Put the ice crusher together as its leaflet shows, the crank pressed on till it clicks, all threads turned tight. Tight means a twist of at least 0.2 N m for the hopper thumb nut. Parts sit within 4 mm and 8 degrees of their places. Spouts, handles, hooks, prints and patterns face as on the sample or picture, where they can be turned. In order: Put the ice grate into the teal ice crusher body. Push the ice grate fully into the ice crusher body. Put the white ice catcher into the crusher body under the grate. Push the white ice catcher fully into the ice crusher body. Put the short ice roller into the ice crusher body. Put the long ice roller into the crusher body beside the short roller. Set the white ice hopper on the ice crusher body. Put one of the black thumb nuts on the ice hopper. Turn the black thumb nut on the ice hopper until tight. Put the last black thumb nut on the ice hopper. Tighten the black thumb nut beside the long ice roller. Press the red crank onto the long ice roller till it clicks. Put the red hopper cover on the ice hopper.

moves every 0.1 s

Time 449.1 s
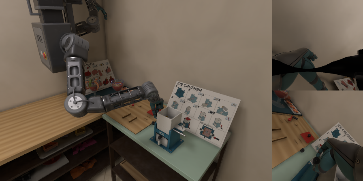C525 R529636453511599495546500589016t513525625i518569625m507544570r490541562e431594407 L413504666500600500423500437096t515512623i521394624m504394625r487393622e413514591

Rt484508499i514493499
Rt492509499i508492499
Rt502510499i500491498
Rt508511500i494489498
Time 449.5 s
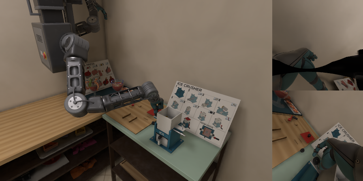C525 R529636453511599495546500589003t500534624i531560624m507544570r490541562e431594407 L413504666500600500423500437096t515512623i521394624m504394625r487393622e413514591

Rt509511499i493489497
Rt510507500i495493498
Ri495493497
Rt511506498i494494497
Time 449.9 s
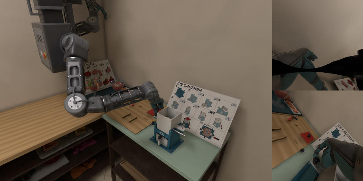C525 R529636453511599495546500589002t502534625i528559625m507544570r490541562e431594407 L413504666500600500423500437096t515512623i521394624m504394625r487393622e413514591

R500501500t512507498i494494497
Rt513507497i493493497
Rt513509497i494492497
Rt512510497i494491497
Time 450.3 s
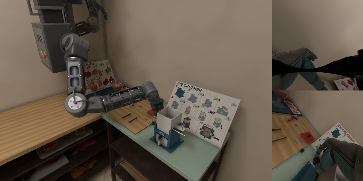C525 R529636453511599495546500589009t509530624i521564625m507544570r490541562e431594407 L413504666500600500423500437096t515512623i521394624m504394625r487393622e413514591

Rt511512497i496490497
hold
Rt503498500i498502500
Rt502495500i499504500
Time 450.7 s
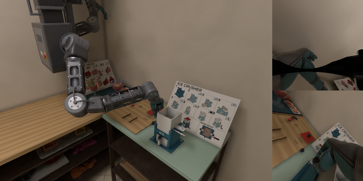C525 R529636453511599495546500589011t516529625i516566625m507544570r490541562e431594407 L413504666500600500423500437096t515512623i521394624m504394625r487393622e413514591

Rt499495500i500504500
Rt493498500i506502500
Rt486503500i513497500
Rt483507500i515493500
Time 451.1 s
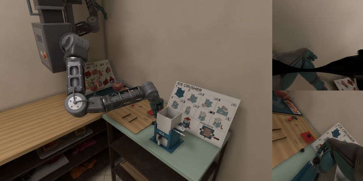C525 R529636453511599495546500589016t510525625i522569626m507544570r490541562e431594407 L413504666500600500423500437096t515512623i521394624m504394625r487393622e413514591

Rt489509500i511492499
Rt498510499i503491498
Rt506511499i496490498
Rt509511498i493489497
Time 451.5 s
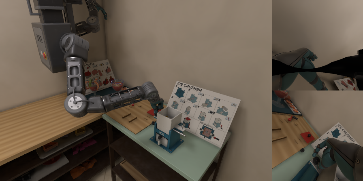C525 R529636453511599495546500589001t500535625i530558624m507544570r490541562e431594407 L413504666500600500423500437096t515512623i521394624m504394625r487393622e413514591

Rt510507499i494493498
Ri495494498
Rt511507499i495494497
Rt511507498i495494497
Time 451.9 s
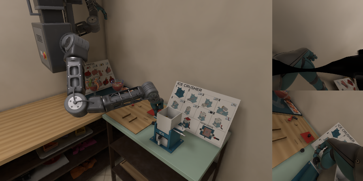C525 R529636453511599495546500589004t503533625i527559625m507544570r490541562e431594407 L413504666500600500423500437096t515512623i521394624m504394625r487393622e413514591

Rt512508498i494494497
Rt512509497i493493497
Rt511510497i493492497
Rt510511497
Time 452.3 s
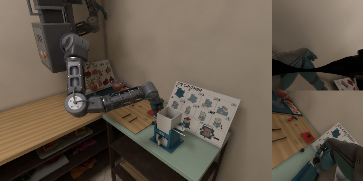C525 R529636453511599495546500589008t510530625i520563625m507544570r490541562e431594407 L413504666500600500423500437096t515512623i521394624m504394625r487393622e413514591

Rt509511497i498490497
Rt504499500i498501500
Rt502495500i498504500
Rt501495500i499504500
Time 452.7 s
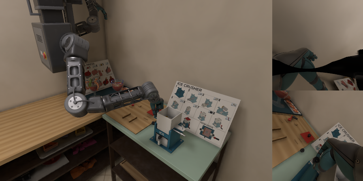C525 R529636453511599495546500589012t516528625i515567625m507544570r490541562e431594407 L413504666500600500423500437096t515512623i521394624m504394625r487393622e413514591

Rt496497500i504503500
Rt489501500i511500500
Rt484505500i515495500
Rt485508499i513492499
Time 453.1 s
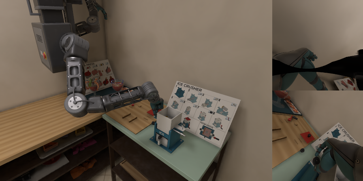C525 R529636453511599495546500589014t506527625i525568625m507544570r490541562e431594407 L413504666500600500423500437096t515512623i521394624m504394625r487393622e413514591

Rt494509499i506492499
Rt503510499i498490498
Rt509511499i494489497
Rt510507500i494492498
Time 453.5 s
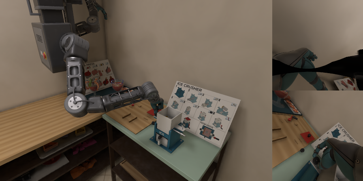C525 R529636453511599495546500589001t501535624i530558624m507544570r490541562e431594407 L413504666500600500423500437096t515512623i521394624m504394625r487393622e413514591

hold
Rt510506499i495494498
Rt510507498i494494497
Rt512507498i494494497
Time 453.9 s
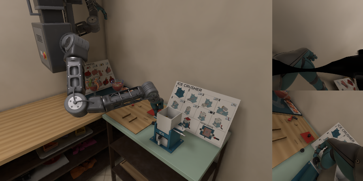C525 R529636453511599495546500589004t504533625i526560625m507544570r490541562e431594407 L413504666500600500423500437096t515512623i521394624m504394625r487393622e413514591

Rt512508498i493493497
Rt512509497i493492497
Rt512510497i494491497
hold
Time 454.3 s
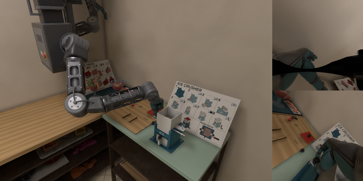C525 R529636453511599495546500589010t511530625i518565625m507544570r490541562e431594407 L413504666500600500423500437096t515512623i521394624m504394625r487393622e413514591

Rt505499500i497500500
Rt503497500i498503500
Rt502495500i499504500
Rt499496500i502503500
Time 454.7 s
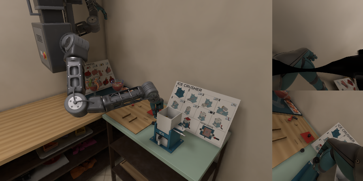C525 R529636453511599495546500589014t516527625i515568625m507544570r490541562e431594407 L413504666500600500423500437096t515512623i521394624m504394625r487393622e413514591

Rt492499500i508501500
Rt486504500i514496500
Rt484508500i515493500
Rt490509500i509492499
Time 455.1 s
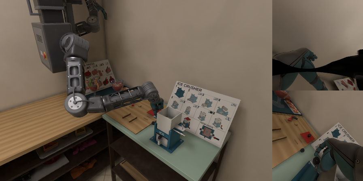C525 R529636453511599495546500589012t503528625i528566626m507544570r490541562e431594407 L413504666500600500423500437096t515512623i521394624m504394625r487393622e413514591

Rt499510499i501491498
Rt507511499i495489497
Rt509511498i493489497
Rt510507499i495493498
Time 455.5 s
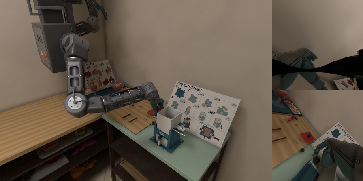C525 R529636453511599495546500589001t501535625i529558624m507544570r490541562e431594407 L413504666500600500423500437096t515512623i521394624m504394625r487393622e413514591

Rt510506499i495493498
Rt511506499i495494497
Rt511507498i493494497
Rt512508498i493493497
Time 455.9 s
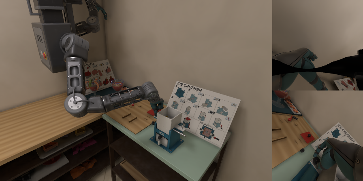C525 R529636453511599495546500589005t505532625i526561625m507544570r490541562e431594407 L413504666500600500423500437096t515512623i521394624m504394625r487393622e413514591

Rt512509497i493492497
Rt512511497i494491497
Ri495490497
Rt508512497
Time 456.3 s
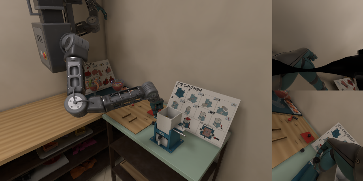C525 R529636453511599495546500589010t513529625i518565625m507544570r490541562e431594407 L413504666500600500423500437096t515512623i521394624m504394625r487393622e413514591

Rt503499499i498501499
Rt501495499i499504499
Ri500504499
R500500500t494497500i505502500
